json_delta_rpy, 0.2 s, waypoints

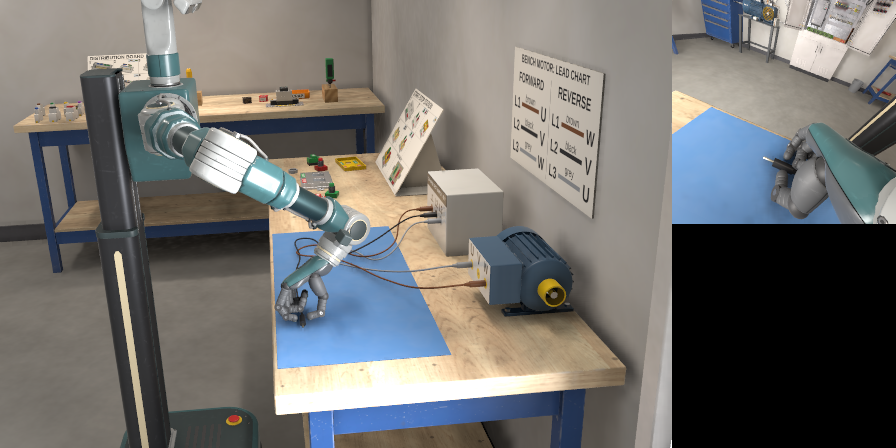R 332 -438 822, -2 -35 -94, -100 0 2, 8, tips 18 31 106, 18 64 108, 6 43 74, -10 40 66, -22 39 59. Base. Camera 300 -1788 1502, 8 94 -33, 99 -9 -4

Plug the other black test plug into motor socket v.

{"arm": {"position": {"x": -0.7, "y": 0.5, "z": -4.7}, "rotation": {"roll": 0.0, "pitch": -0.1, "yaw": 0.0}, "grip": 0.09, "thumb": {"thumb_x": 0.0, "thumb_y": -0.1, "thumb_z": 0.0}, "index": {"index_x": 0.0, "index_y": -0.1, "index_z": -0.1}, "middle": {"middle_x": 0.0, "middle_y": 0.4, "middle_z": -0.1}, "ring": {"ring_x": 0.0, "ring_y": -0.5, "ring_z": -0.7}, "little": {"little_x": 0.3, "little_y": 0.0, "little_z": -0.3}}}
